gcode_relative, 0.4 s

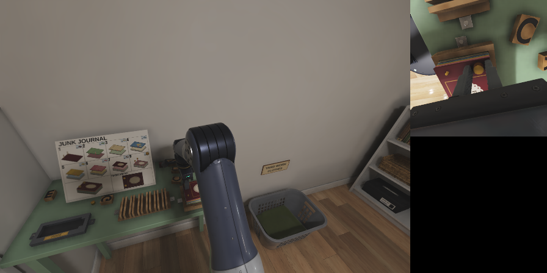R 574 -13 76, 0 0 -100, 100 -3 0, 26. Base. Camera 24 118 696, 78 -33 -53, -39 -92 0

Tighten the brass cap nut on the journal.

G91 G1 X-0.1 Y0.0 Z0.3 A-0.5 B0.1 C51.5 S25.8
